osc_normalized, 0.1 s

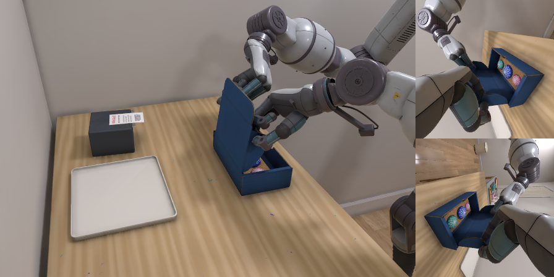R 694 -214 942, 78 4 -63, -4 100 0, 3, tips 19 32 153, 27 57 149, 9 54 85. L 712 -51 933, 78 -5 -63, 7 100 1, 0, tips 24 -41 133, 29 -61 132, 9 -54 80. Base. Camera 1017 542 1321, -29 -81 -50, -94 33 1

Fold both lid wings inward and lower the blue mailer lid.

[-0.030, 0.000, -0.015, 0.009, -0.037, 0.014, 1.00, 0.000, 0.000, 0.000, 0.000, 0.000, 0.000, 0.000, 0.000, -0.007, -0.027, 0.000, -0.016, 0.009, -0.038, 0.013, 1.00, 0.001, -0.007, -0.004, 0.000, 0.000, 0.000, 0.000, 0.000, 0.000, 0.000, 0.000, 0.000]
